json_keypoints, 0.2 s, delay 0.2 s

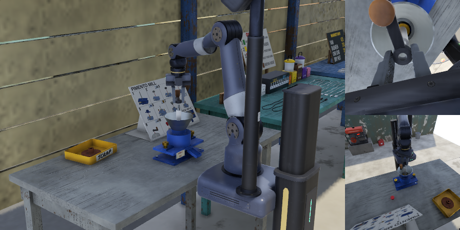R 478 -114 270, 0 -1 -100, -74 -68 1, 29. Base. Camera -799 1441 817, 62 -73 -29, -77 -64 -1
{"arm": {"points": [478.5, -113.0, 390.3, 496.0, -97.9, 270.0, 460.1, -131.0, 270.6]}, "base": [0.0, 0.0, 0.000]}

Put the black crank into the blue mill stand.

{"arm": {"points": [477.3, -114.3, 374.9, 485.0, -107.9, 254.9, 470.2, -121.6, 254.9]}, "base": [0.0, -0.1, 0.000]}
